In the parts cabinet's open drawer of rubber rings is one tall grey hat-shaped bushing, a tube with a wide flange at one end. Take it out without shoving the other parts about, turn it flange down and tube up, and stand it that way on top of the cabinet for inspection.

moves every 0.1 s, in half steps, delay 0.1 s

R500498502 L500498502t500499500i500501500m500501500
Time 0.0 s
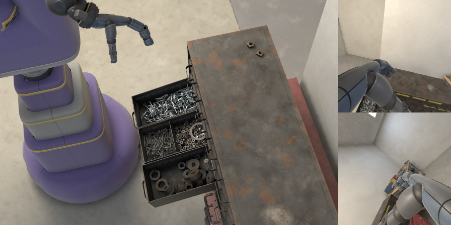C561 R357783374598490515516501401083t517489604i526592607m507592607e255779437 L461744428538565434419489442082t517511604i526408607m507408607e467671480

L502498502498498502500t500489501i500512500m500512500
L504500502496496506500e518516505
L512502503489492511500t500485501i500511500m500511500
L520506503485486517500t500487500i500511500m500511500
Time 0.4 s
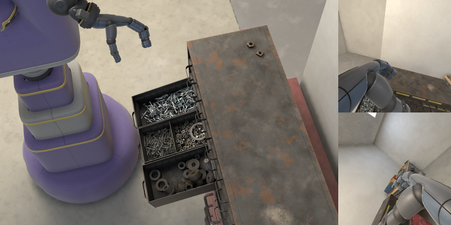C561 R357783374598490515516501401083t517489604i526592607m507592607e255779437 L462745427538564433421485441067t517501605i526419607m507419607e469673480

L528510501479480525500t500498500i500501500m500501500
L536516502472474533500t500489500i500508500m500505500
L540520502468470538500t500496500i500505500m500505500e557560555
L542522502466468538500i500505500m500505500e555570557
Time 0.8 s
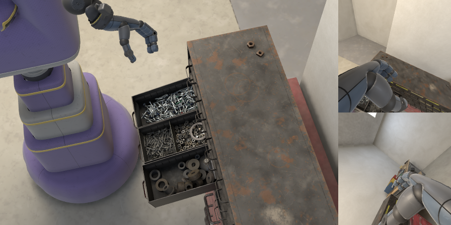C561 R357783374598490516516501401083t517489604i526592607m507592607e255778437 L468748427536560428438458434049t517490606i526426607m507426607e477680488

L542524502466468538500t500496499i500504499
L538528502468466538500t501483498i500512498m500506499
L536530500468466538500t500499500i500503500m500502500
L534534500468466538500t500506500i500499500m500499500
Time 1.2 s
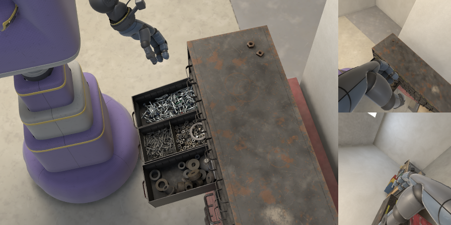C561 R357783375598490516516501401083t517489604i526592607m507592607e255779437 L477754426538552424472428437031t517480605i526433606m507433606e488696501

L534538500470464538500
L532542500470464538500
L528546499470464538500
L524550499472462539500
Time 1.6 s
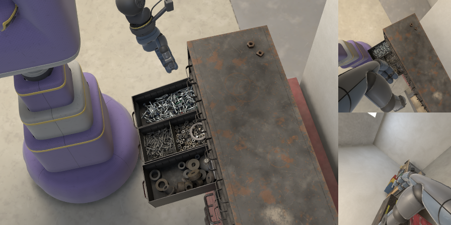C561 R357783374598490516516501401083t517489604i526592607m507592607e255779437 L485763425544547423512412454042t517489605i526431606m507431606e493715511

L520552497474462539500
L516556495474462539500e493560526
L514560493476462539500e491550518
L511564491476462541500
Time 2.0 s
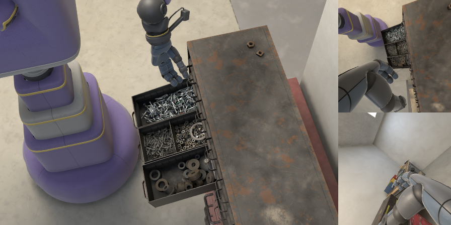C561 R357783374598490515516501401083t517489604i526592607m507592607e255778437 L489776424552546428549415480043t517489605i526431606m507431606e492733518

L503566486478460541500
L499570484480460541500e486554499
L493574480480460541500e478574497
L485578477482460541500e468590492
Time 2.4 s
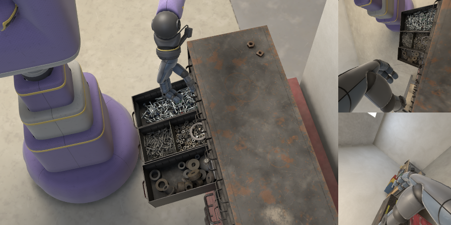C561 R357783374598490515516501401083t517489604i526592607m507592607e255778437 L490792420557553437575434512043t517489605i526431606m507431606e490745520

L479580475484460541500e461594486
L472584470486462541500e451596479
L466584466488462541500
L460584462490462542500
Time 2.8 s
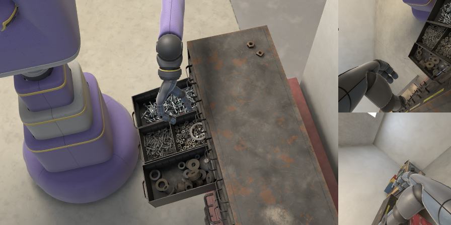C561 R357783374598490515516501401083t517489604i526592607m507592607e255778437 L485810413555565448583463542043t517489605i526431606m507431606e481765517

L456584460492462540500
L454582458494462536500
L452580457496464534500
L452578457498466532500
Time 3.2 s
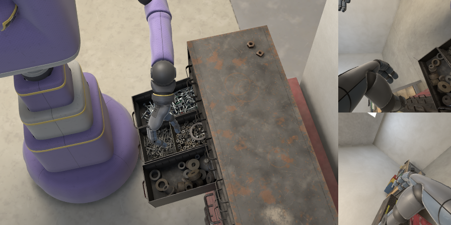C561 R357783374598490515516501401083t517489604i526592607m507592607e255778437 L476829403547578459574490566043t517489605i526431606m507431606e467783509

L460568464499470526500e433544450
L468556470499474520500
L477540481501480514500
L487524489502488508500
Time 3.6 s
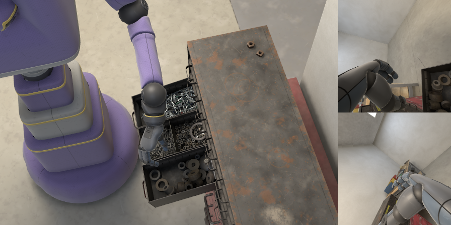C561 R357783374598490515516501401083t517489604i526592607m507592607e255778437 L468844395539586468559503581043t517489605i526431606m507431606e453792499

L494510496500494504500
hold
L500498502
hold
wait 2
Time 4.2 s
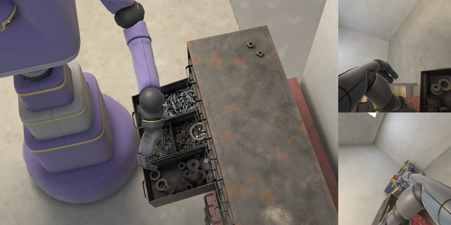C561 R357783374598490515516501401083t517489604i526592607m507592607e255778437 L466847394538588470555504583043t517489605i526431606m507431606e450794496

hold
L502494504
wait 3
R498500502 L498500502
R498512502e498510494 L500510502e514508499
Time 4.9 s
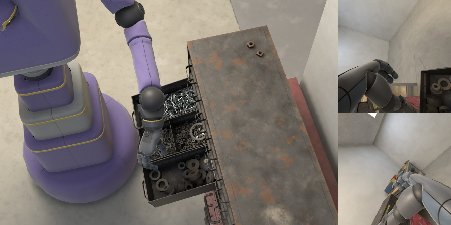C561 R357783374598490515516501401083t517489604i526592607m507592607e255778437 L467846394538587470555504583043t517489605i526431606m507431606e450793496

R500526504e496524492 L500526502e524518499
R500538502e496534492 L500538500e524528499
R500546502e498538492 L500544500e520530497
R498548502e500540494 L500548502e518532497
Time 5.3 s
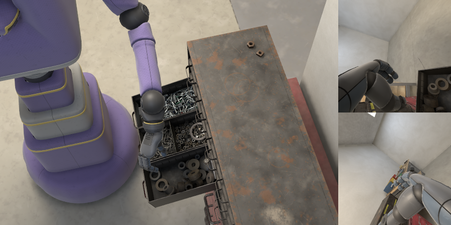C561 R357788375598490516516501401083t517489604i526592607m507592607e254783436 L467852394538588470555504583043t517489605i526431606m507431606e454797496

R498542502e500540494 L500542502e514534497
R500540502e498538494 L500540502e512534497
R500536502e498538494 L498536502e512534499
R500536502e498538494 L500534502e512534499
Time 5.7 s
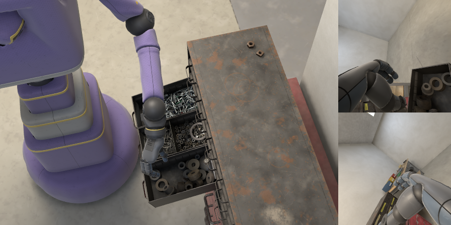C561 R357799374598490515516501401083t517489604i526592607m507592607e254792435 L467863394538588470555504583043t517489605i526431606m507431606e457804496

R498538502e498538494 L500536502e512534497
R498538502e498540494 L498538502e510534497
R498536502e498540494 L500536500e512534497
R500536502e498540494 L500536500e512534497
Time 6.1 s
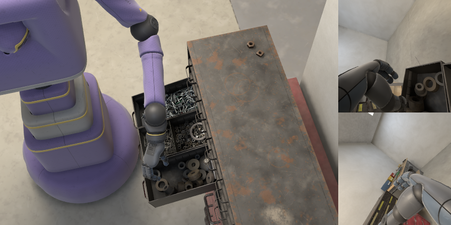C561 R357808374598490516516501401083t517489604i526592607m507592607e253801435 L467872394538588470555504583043t517489605i526431606m507431606e460812496

R500538502e498540494 L500536502e514534497
R498532502e496538492 L500530502e516532499
R498522504e492534492 L500520500e518528499
Le516512499
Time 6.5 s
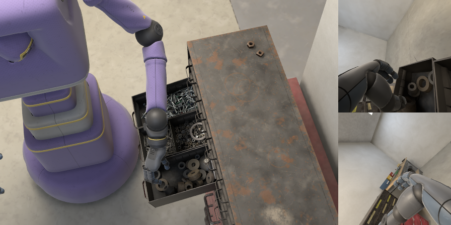C561 R357817374598490515516501401083t517489604i526592607m507592607e253810434 L467880394538588470555504583043t517489605i526431606m507431606e463819496

hold
hold
hold
hold
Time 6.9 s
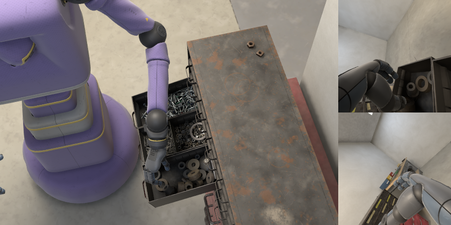C561 R357817375598490516516501401083t517489604i526592607m507592607e252812433 L467881394538588470555504583043t517489605i526431606m507431606e465821496

hold
hold
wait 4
L498506500498500498500t500497500i500502500m500502500
L500516496498502496500t500496500m500501500
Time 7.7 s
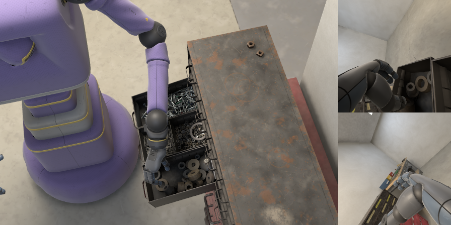C561 R357818375598490516516501401083t517489604i526592607m507592607e252812433 L467881394538588470555504583043t517489605i526431606m507431606e465821496

L501532490498502496500t500490500i500506500m500503500
L501544486498502494500t500496500i500502500m500501500
L503546486498502494500t500502500
L507540488498502496500i500499500
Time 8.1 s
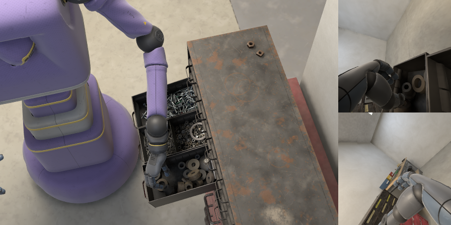C561 R357818375598490516516501401083t517489604i526592607m507592607e252812433 L467888392540586469556503582033t517482605i526434606m507434606e462823492

L509532490498502498500
L508522494
L506512496
L504506498
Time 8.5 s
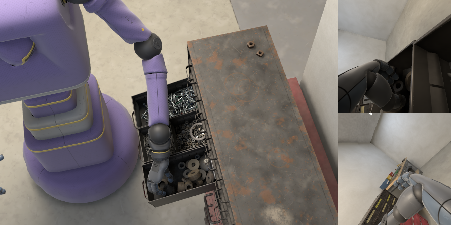C561 R357818375598490516516501401083t517489604i526592607m507592607e252812433 L469896389542585467558503582038t517487605i526433606m507433606e461822486

L502504500
Lt500494500i500506500m500506500
L500496502t500498500i500501500m500501500
L500492502t500493499i500504499m500502499
